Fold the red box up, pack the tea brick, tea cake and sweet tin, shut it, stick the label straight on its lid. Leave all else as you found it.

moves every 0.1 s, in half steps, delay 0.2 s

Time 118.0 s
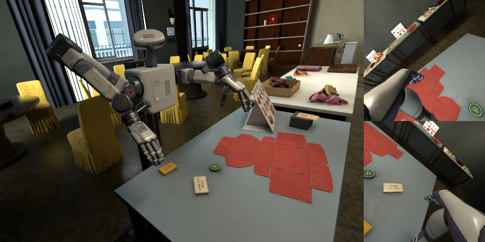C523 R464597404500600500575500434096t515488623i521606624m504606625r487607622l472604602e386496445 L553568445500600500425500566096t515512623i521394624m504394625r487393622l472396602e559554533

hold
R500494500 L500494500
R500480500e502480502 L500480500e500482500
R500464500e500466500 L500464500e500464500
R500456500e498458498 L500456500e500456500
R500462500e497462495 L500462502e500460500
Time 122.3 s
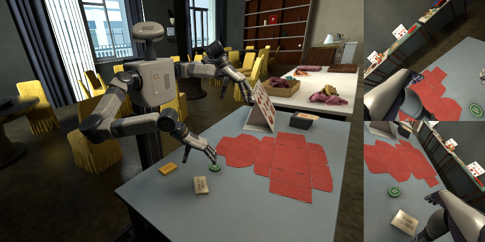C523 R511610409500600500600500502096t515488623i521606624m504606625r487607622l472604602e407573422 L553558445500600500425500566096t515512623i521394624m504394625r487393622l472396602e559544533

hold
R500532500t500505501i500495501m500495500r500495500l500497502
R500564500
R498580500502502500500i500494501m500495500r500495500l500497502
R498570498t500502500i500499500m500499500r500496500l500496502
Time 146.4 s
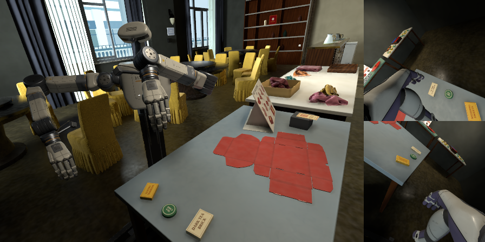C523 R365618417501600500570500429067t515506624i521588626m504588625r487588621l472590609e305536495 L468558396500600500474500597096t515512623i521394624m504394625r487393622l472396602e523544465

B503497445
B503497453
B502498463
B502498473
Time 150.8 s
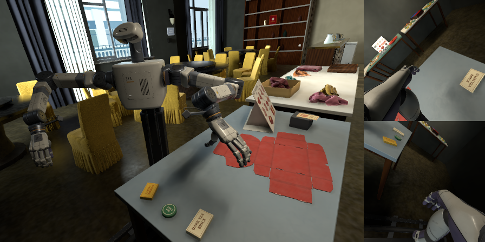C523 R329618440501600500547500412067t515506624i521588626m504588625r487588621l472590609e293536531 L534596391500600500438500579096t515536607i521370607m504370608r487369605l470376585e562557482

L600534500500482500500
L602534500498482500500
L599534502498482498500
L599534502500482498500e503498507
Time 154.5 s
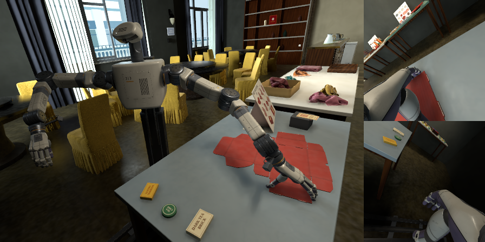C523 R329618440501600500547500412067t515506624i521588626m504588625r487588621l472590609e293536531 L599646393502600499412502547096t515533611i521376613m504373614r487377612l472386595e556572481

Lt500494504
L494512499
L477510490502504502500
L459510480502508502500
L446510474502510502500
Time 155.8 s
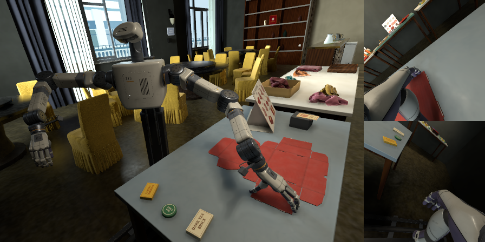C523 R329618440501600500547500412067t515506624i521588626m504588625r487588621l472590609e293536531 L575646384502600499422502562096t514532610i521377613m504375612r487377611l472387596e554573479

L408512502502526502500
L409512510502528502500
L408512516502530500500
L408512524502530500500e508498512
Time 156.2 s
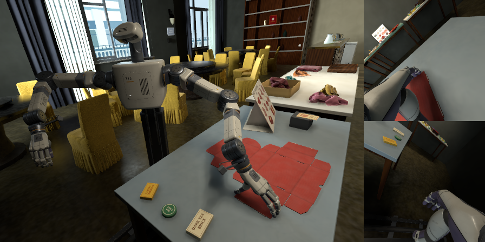C523 R329618440501600500547500412067t515506624i521588626m504588625r487588621l472590609e293536531 L558646382501600499433502574096t514532611i521377613m504375613r487377611l472387596e554573480

L409512530502532500500t501496502i500507504r501500500
L409510541502534502500
L410512547504534503500
L417512554504536501500m500501501r499501500
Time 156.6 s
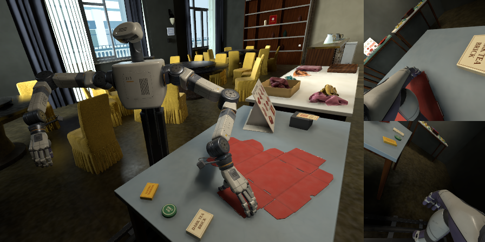C523 R329618440501600500547500412067t515506624i521588626m504588625r487588621l472590609e293536531 L539646386501600498451502587096t514532610i521377613m504375613r487378611l472387596e556573483

L420512561502536500500
L427512568502536500500
L432512573504536501500t499497502i501507504r500499500
L439512576504538501500e520486526
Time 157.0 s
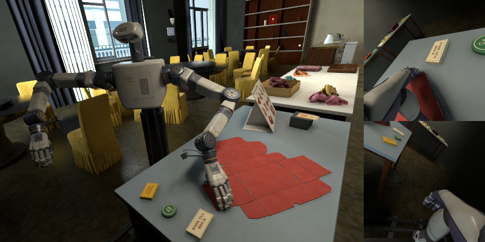C523 R329618440501600500547500412067t515506624i521588626m504588625r487588621l472590609e293536531 L521646397501600498474503596096t515531610i520377613m503375613r487378611l472387596e559573487

L445512580504536501500t500497503m501503502
L453512581504536501500
L458512584504536501500
L466514585504534501500
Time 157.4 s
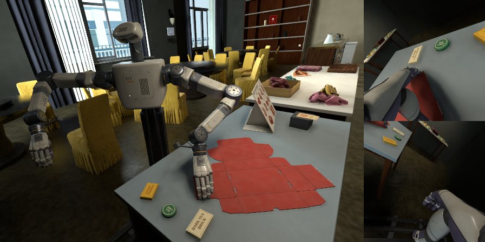C523 R329618440501600500547500412067t515506624i521588626m504588625r487588621l472590609e293536531 L508646411501600497499503600096t514531611i520377614m503375613r487377611l472387596e563571493

L473514584504532501500t501496503i501507504m500504502r500501500l500501501
L479514584504532501500
L483514580504530501500t501496503i501507504m500505503l500502501
L490516577504528499500
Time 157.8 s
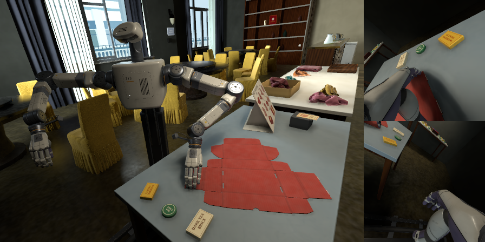C523 R329618440501600500547500412067t515506624i521588626m504588625r487588621l472590609e293536531 L501646428500600497523502597096t514529613i520378615m504376614r487377611l472387596e568567500

L495516574502528498500
L499516571502526500500t500495502i501507503m501505502r500499500l500501501
L502516567504524501500
L505516564504522501500t501495502i501508504m501505503
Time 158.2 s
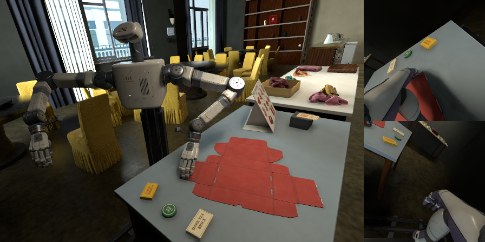C523 R329618440501600500547500412067t515506624i521588626m504588625r487588621l472590609e293536531 L498645442500600498543502590096t515528614i520380616m503377615r487378611l472389597e571562507

L505516554502520500500
L504516533502512498500
hold
L504516509
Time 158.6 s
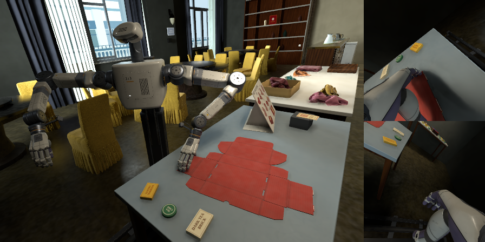C523 R329618440501600500547500412067t515506624i521588626m504588625r487588621l472590609e293536531 L498645454499600498557502582096t514526614i521381616m503376615r487377611l472390598e573557513

hold
hold
L502500500500500500500
hold
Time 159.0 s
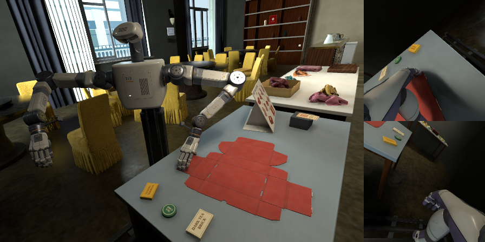C523 R329618440501600500547500412067t515506624i521588626m504588625r487588621l472590609e293536531 L497645455499600498558502581096t514526615i520380616m503376616r487377611l472390598e574557514

L500504498t500496502m500506502r500501500l500501501
hold
L500500500500500500500
hold
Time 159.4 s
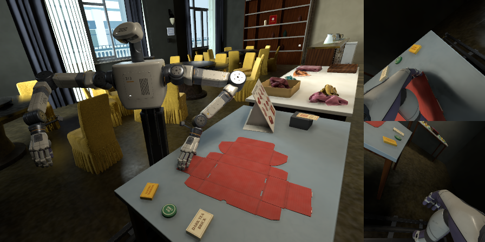C523 R329618440501600500547500412067t515506624i521588626m504588625r487588621l472590609e293536531 L498645455499600497558503581096t515526615i521384618m504378616r487377611l472390598e574556514

Lt500496502i500504502m500504502r500499500l500501500
hold
Lt500496502l500501500
Lt498499501i499500500m500501500r500499499l499497498
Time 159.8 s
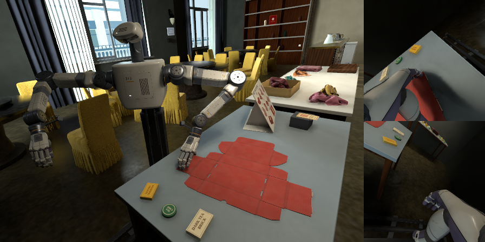C523 R329618440501600500547500412067t515506624i521588626m504588625r487588621l472590609e293536531 L498644455498600497558504581096t515525615i521386619m504381618r487378611l472391599e574556514

Lt497506496i500492494m500494495r500496496l499491493
Lt497512492i500488492m500490492r500493494l497485486
Lt501511490i500485488m500489491r500493494l498488489
Li500490492l499492492
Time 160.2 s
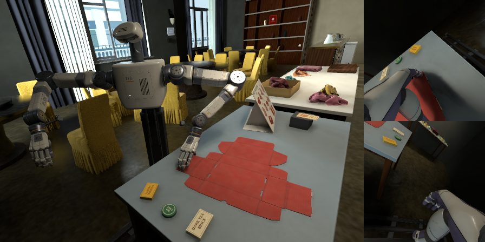C523 R329618440501600500547500412067t515506624i521588626m504588625r487588621l472590609e293536531 L498644455498600497558503581096t514525616i521385618m504381617r487376610l471389597e574556514

Lt502503496l500496496
hold
hold
L502480502504500499500
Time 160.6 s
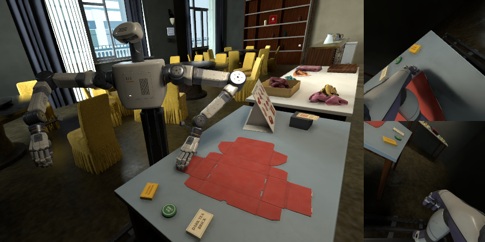C523 R329618440501600500547500412067t515506624i521588626m504588625r487588621l472590609e293536531 L498645455499600497558503581096t515536606i521371607m503370608r487369604l470376584e574556514

L505452505
L504426501
L504412491498498502500
L505406474495496503500
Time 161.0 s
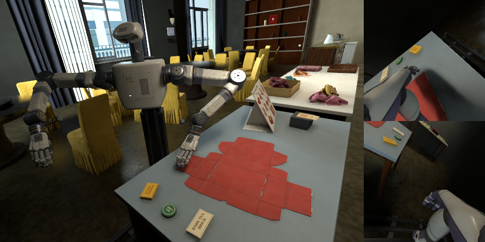C523 R329618440500600500547500412067t515506624i521588626m504588625r487588621l472590609e293536531 L498640456499600499558501581096t515536606i521370607m503370608r487369604l469375583e574553516

L505406458493496505500
L507406448491496506500
L508408447489494506500
L508406445489494506500
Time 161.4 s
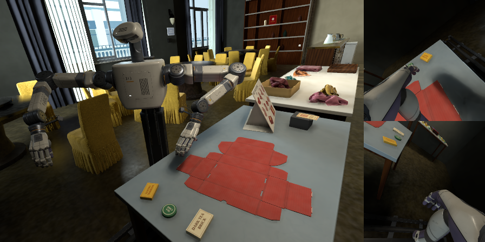C523 R329618440501600500547500412067t515506624i521588626m504588625r487588621l472590609e293536531 L499620451497600495556505583096t515537606i521370607m503370608r487369604l469375583e576545521

L508406445489494506500
L510408447489494506500
L508406445489494506500
L508406445489494506500
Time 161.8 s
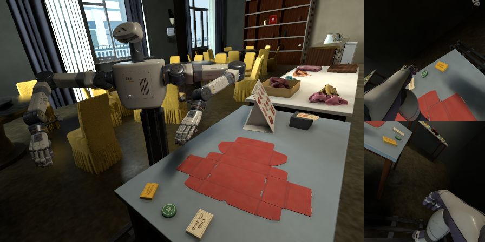C523 R329618440501600500547500412067t515506624i521588626m504588625r487588621l472590609e293536531 L500600439493599487552514584096t515537606i521370607m503370608r487369604l469375583e576543522

L508410445489494506500
L508410445489494506500
L508406445488494508500
L508406445488494508500
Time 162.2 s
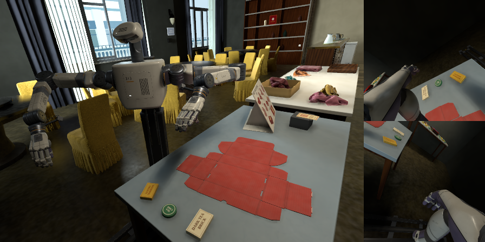C523 R329618440500600500547500412067t515506624i521588626m504588625r487588621l472590609e293536531 L502580427490597479548523585096t515537606i521370607m503370608r487369604l469375583e575544518

L508408447489494506500e490504452
L505434462e494498464
L503474484498498502500
L501496496
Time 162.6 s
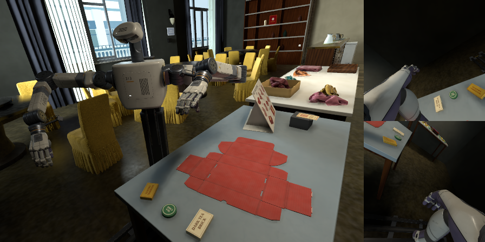C523 R329618440500600500547500412067t515506624i521588626m504588625r487588621l472590609e293536531 L504560415486595471543533584096t515537606i521370607m503370608r487369604l469375583e574545509

hold
hold
B500500503
B499501510
